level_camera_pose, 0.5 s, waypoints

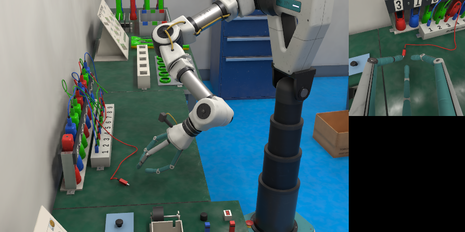R -99 788 1195, -70 71 11, 51 39 77, 28, tips 0 -21 199, 18 10 200, -17 10 200. Base. Camera 863, 0 45 89, 100 0 0
R475697549430571511551539577028t500500500i500500500m500500500 B500500500

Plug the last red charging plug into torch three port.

R473702549423563511542537583028t500500501
